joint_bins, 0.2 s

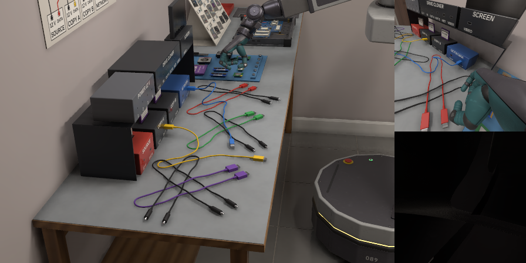R joints -23 74 77 36 -46 -20, 576 349 63, -26 32 -91, 84 55 -4, 9, tips 17 28 104, 18 67 105, 7 37 86, -8 31 78, -18 32 70. Torso joints 697. Base. Camera -89 2113 777, 38 -80 -46, -91 -41 -4

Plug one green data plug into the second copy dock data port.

121 129 141 136 113 106 24 128 128 128 128 128 128 128 128 128 128 128 128 128 128 128 128 128 128 128
